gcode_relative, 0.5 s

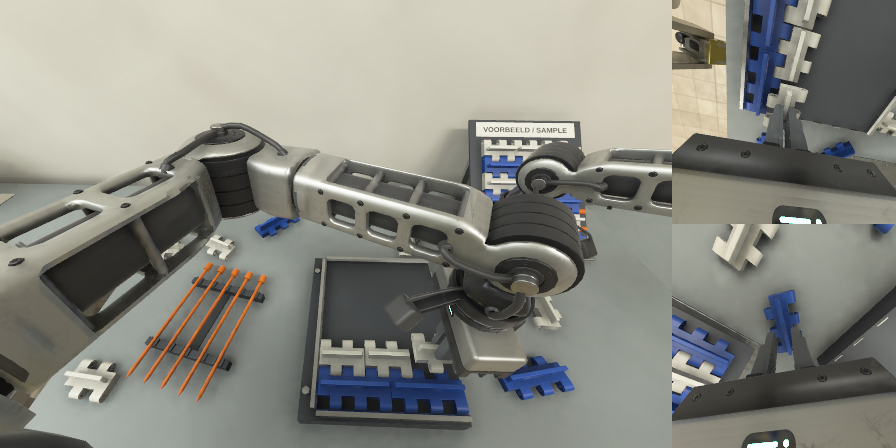R 452 -214 53, 0 0 -100, -83 56 0, 21. L 269 -106 93, -1 0 -100, 99 14 0, 5. Base. Head 10 45. Camera 120 14 450, 70 12 -71, 17 -99 0

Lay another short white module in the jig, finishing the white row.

T1 G91 G1 X-1.1 Y-0.1 Z-7.4
T2 G91 G1 X0.4 Y-1.4 Z-10.5 A0.5 B-0.4 C-0.7 S0.0
